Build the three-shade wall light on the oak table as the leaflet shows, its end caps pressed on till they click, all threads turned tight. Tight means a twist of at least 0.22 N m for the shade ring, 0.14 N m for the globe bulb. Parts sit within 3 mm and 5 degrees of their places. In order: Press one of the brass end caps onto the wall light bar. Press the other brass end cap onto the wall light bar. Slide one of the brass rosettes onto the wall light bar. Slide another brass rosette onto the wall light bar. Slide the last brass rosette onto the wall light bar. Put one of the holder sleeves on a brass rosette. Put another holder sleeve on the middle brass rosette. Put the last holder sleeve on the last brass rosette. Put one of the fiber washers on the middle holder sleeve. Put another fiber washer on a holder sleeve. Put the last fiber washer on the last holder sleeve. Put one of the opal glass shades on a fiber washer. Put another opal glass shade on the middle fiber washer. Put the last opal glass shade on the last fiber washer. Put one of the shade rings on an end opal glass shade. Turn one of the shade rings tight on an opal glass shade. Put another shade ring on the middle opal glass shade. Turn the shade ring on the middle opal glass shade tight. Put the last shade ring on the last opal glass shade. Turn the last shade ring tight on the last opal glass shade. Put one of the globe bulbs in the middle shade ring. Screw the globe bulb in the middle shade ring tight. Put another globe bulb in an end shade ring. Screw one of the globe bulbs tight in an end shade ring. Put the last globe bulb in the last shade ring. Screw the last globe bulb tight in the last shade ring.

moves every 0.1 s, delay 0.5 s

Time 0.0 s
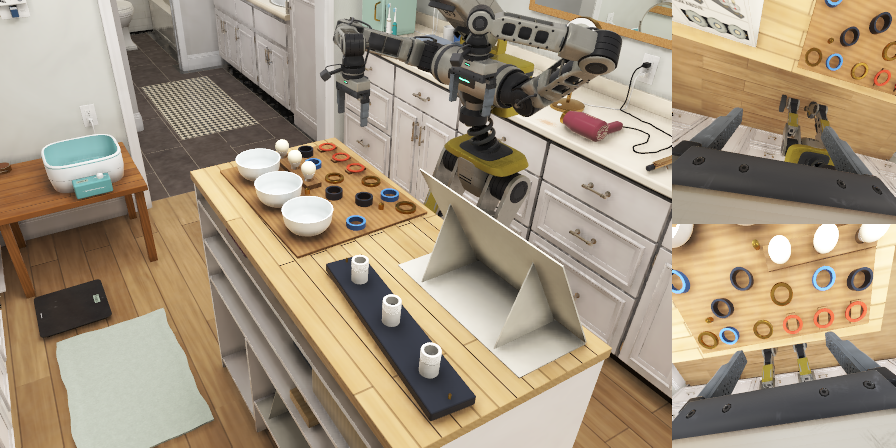C533 R509670652500600500446500584110e507627723 L583641601500600500446500584110e652601588

hold
R501500504
R503500510
R507500518
R510500527
R512500534
R513499539
R513499539
R512500536
R510501529
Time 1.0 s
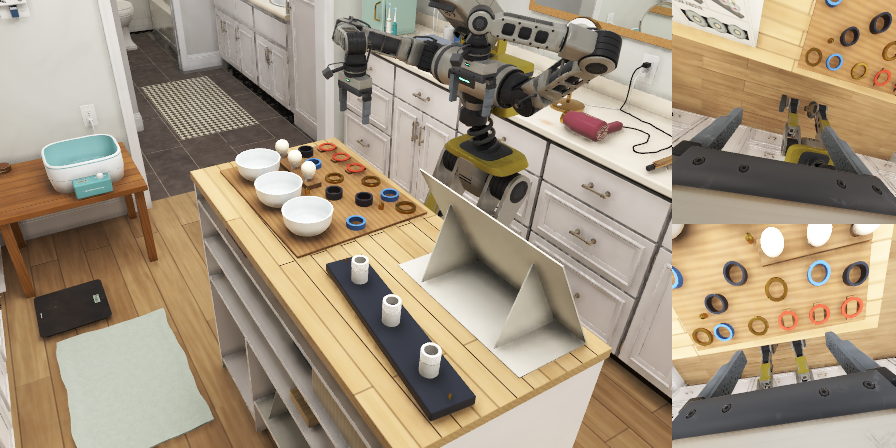C533 R512670658500600500446500584110e506627727 L583641601500600500446500584110e652601588

R507500520
R504500511
hold
R500500501
hold
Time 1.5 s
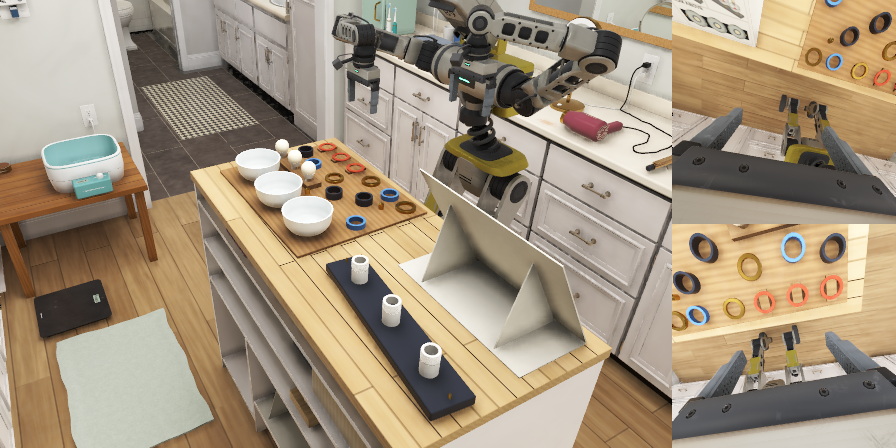C533 R518670678500600499446500584110e506628746 L583641601500600500446500584110e652601588

hold
B500500498
B500500494
B500500487
B500500480
B500500474
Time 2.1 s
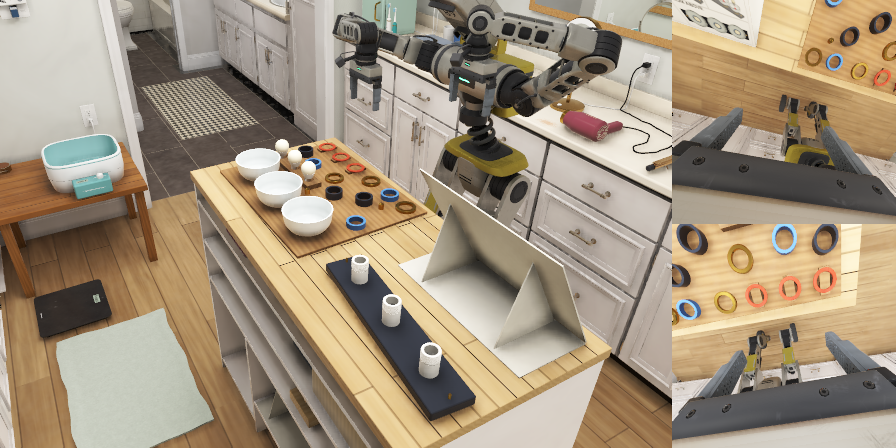C533 R520670682500600500446500584110e506629751 L583641601500600500446500584110e652601588

B500500468
B500500462
R500500501 L499500501 B500500456
B500500450
B500500445
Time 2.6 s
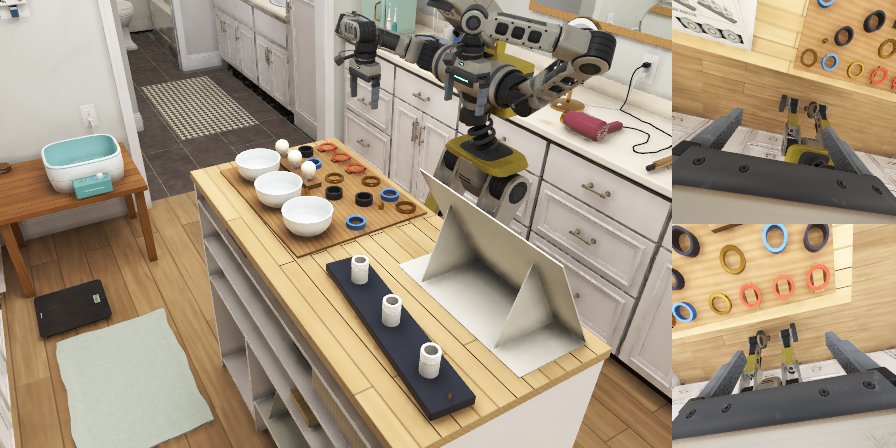C533 R519670686500600500450500587110e508629755 L579641603500600500450500586110e649601587

B500500441
B500500436
B500500432
B500500428
B500500425
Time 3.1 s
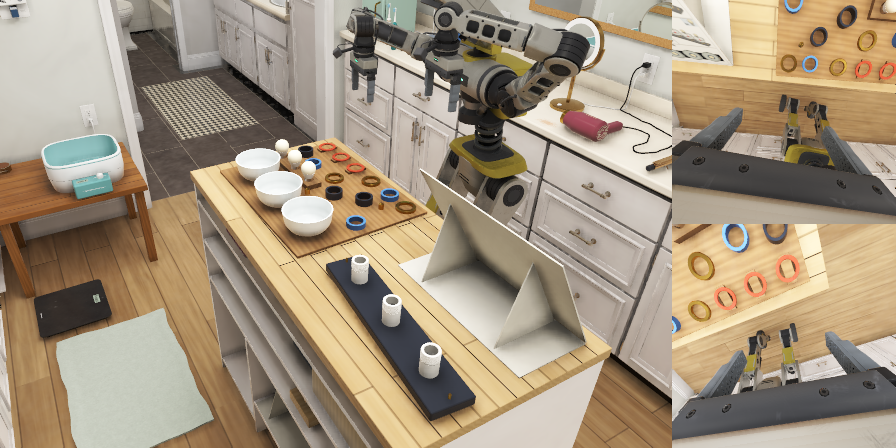C533 R519670703500600500465500594110e519629771 L564641611500600500464500593110e631601584

B500500422
B500500420
B500500418
B500500417
B500500416
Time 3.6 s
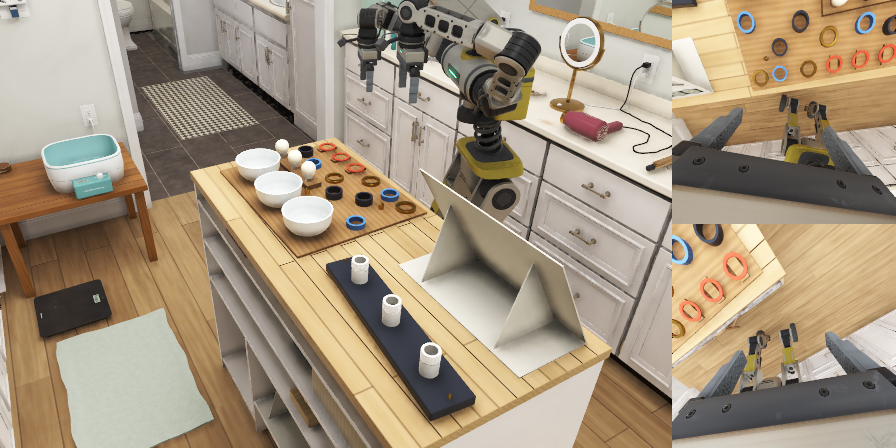C533 R524670727500600500490500599110e540629793 L544641627500600500489500599110e603601584

B500500415
B500500415
B500500416
L500500500 B500500418
B500500419
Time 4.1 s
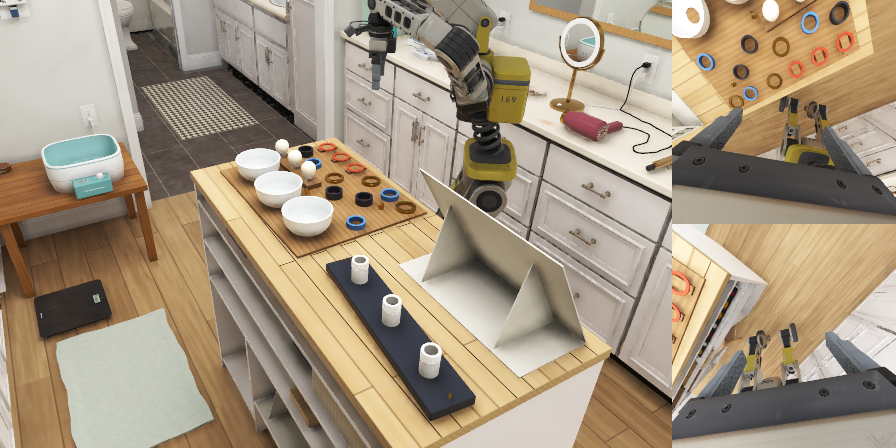C533 R538670755500600500521500598110e573629812 L526641653500600500520500598110e570601593

B500500421
B500500424
B500500428
B500500431
B500500435
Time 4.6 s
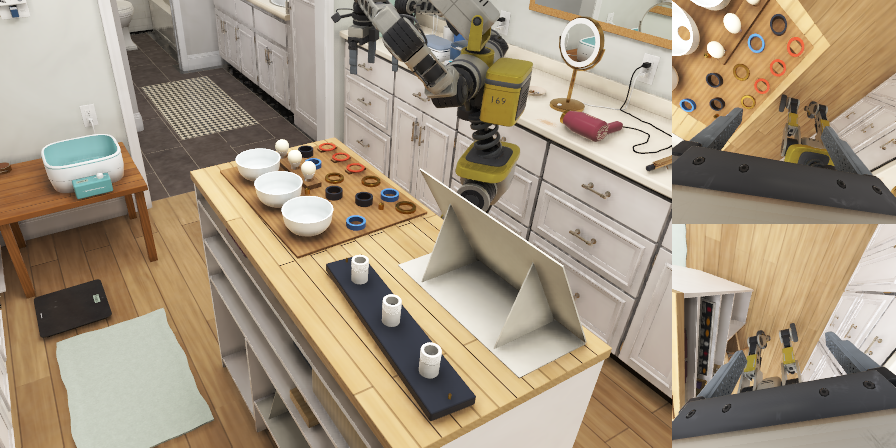C533 R560670777500600500550500586110e612629820 L517641684500600500550500587110e539601614

B500500439
B500500444
B500500449
B500500454
B500500460
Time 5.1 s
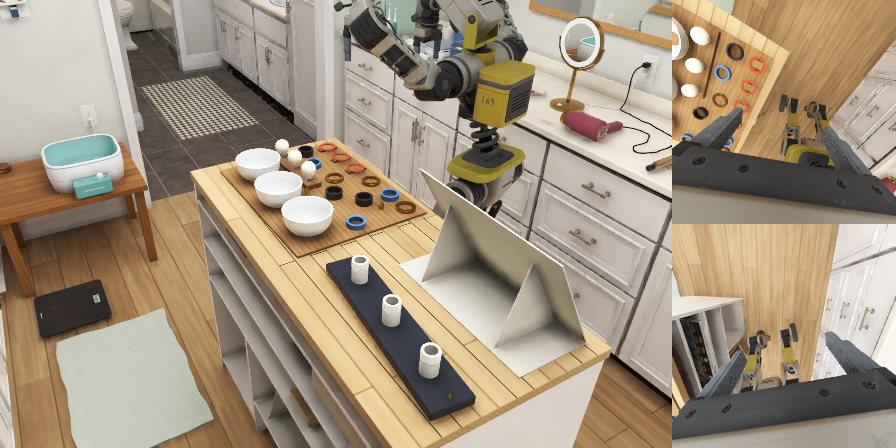C533 R584670789500600500572500569110e647629817 L517641712500600500572500569110e519601639

B500500466
B500500472
L499500499 B500500478
R499500500 B500500485
B500500492
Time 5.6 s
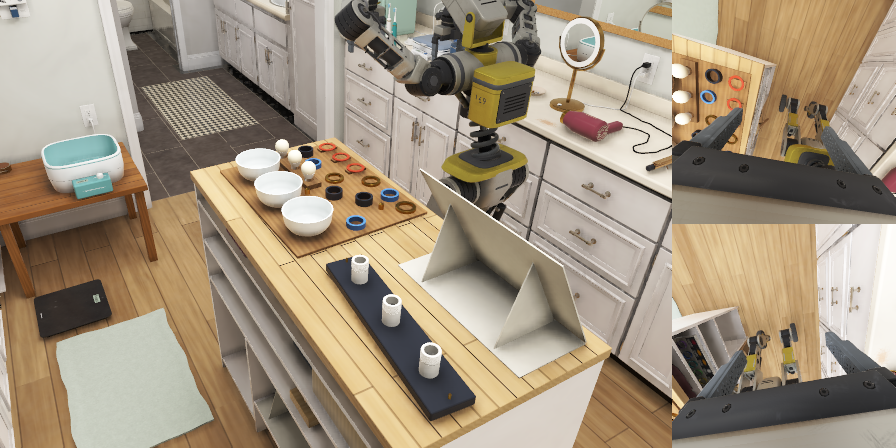C533 R603670794500600500585500553110e671629808 L522641731500600500584500554110e509601660

B502500497
B508500500
B519500501
B530500500
B541500500
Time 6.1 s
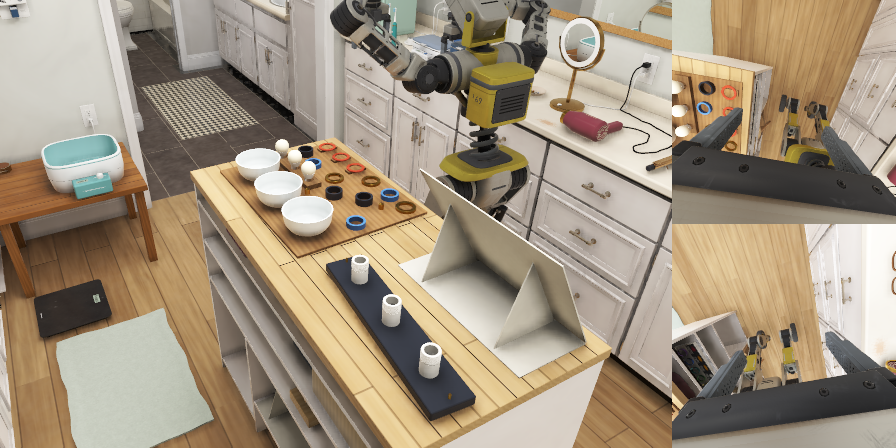C533 R611670795500600500589500546110e682629802 L526641739500600500589500546110e506601671

B550500500
B556500500
B561500500
B565500501
B566500501
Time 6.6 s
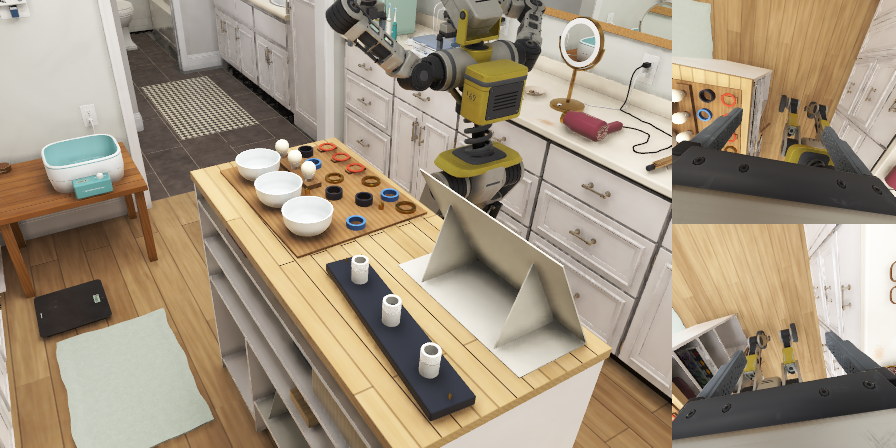C533 R607670803500600500589500546110e678629809 L521641747500600500589500546110e503601678

B565500500
B562500500
B558500500
B551500501
B543500500
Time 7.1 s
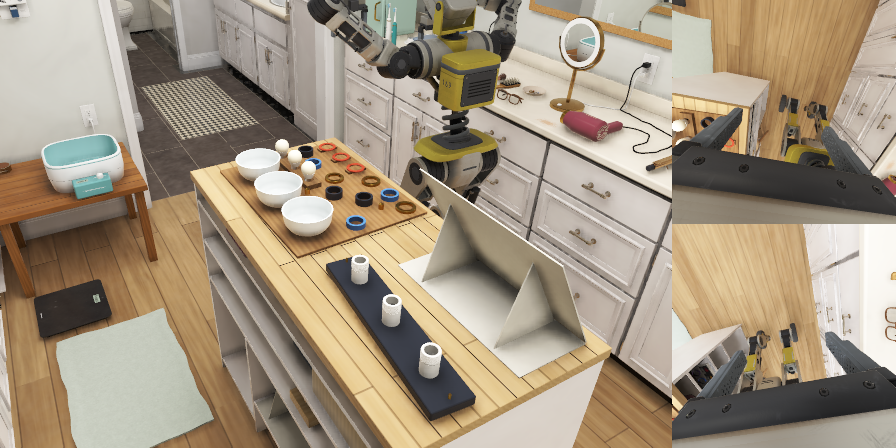C533 R592670832500600500589500546110e664629836 L506641776500600500589500547110e488601705

B534500500
B524500500
B512500500
B504500502
B503500506
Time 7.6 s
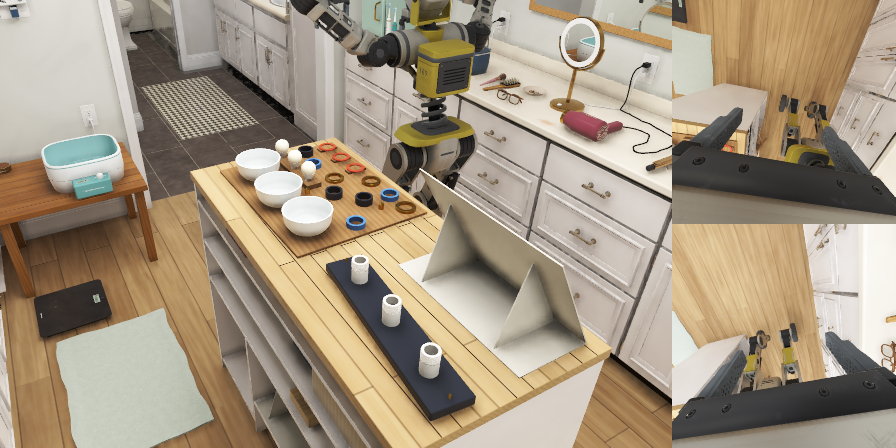C533 R577670861500600500589500546110e649629865 L491641805500600500588500547110e473601734

B507500512
B512500519
B517500525
R499500500 L499500499 B521501531
B525501537
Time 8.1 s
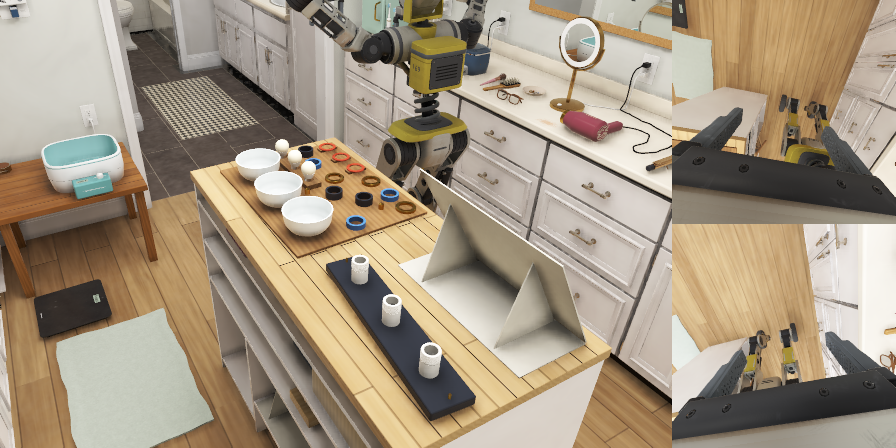C533 R573670868500600500589500547110e643629876 L487641812500600500588500547110e468601744

B528501543
B531501548
B534502554
B537502559
B540502563
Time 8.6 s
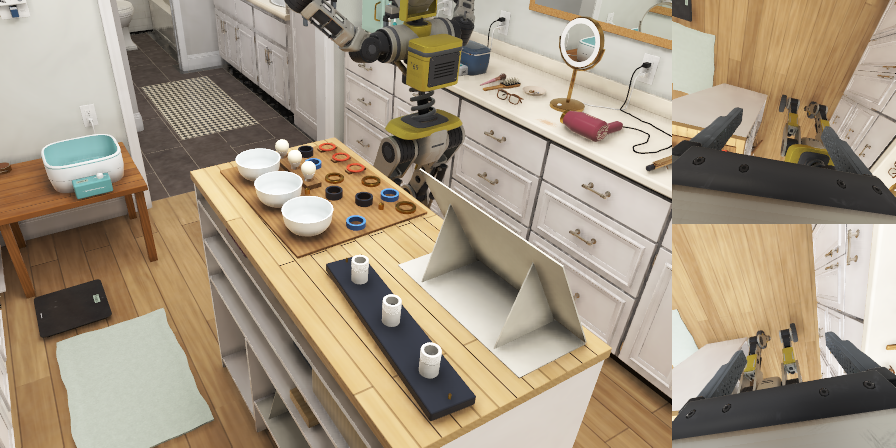C533 R560670874500600500584500554110e631629886 L479641810500600500584500555110e467601741

R499500500 B543503567
L500500500 B545503571
B547503574
L500500499 B549503577
B551504580
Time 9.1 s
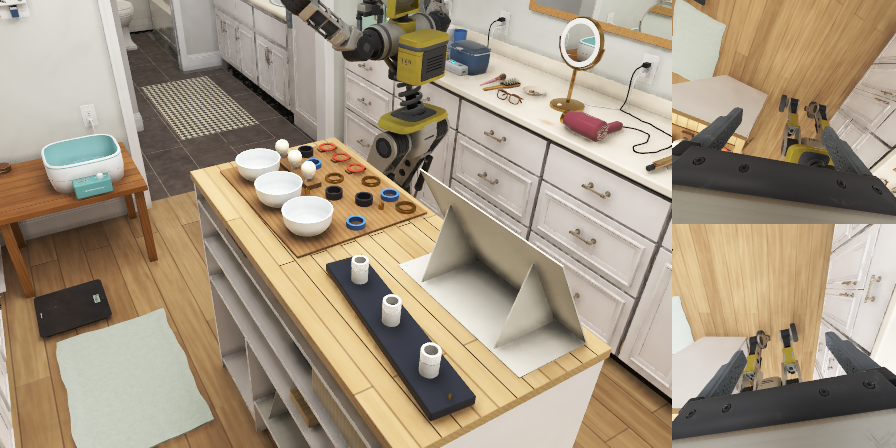C533 R529670883500600500571500570110e598629909 L463641805500600500571500570110e465601735

B552504582
B553504583
R500500499 B554504584
B554504585
B554504585
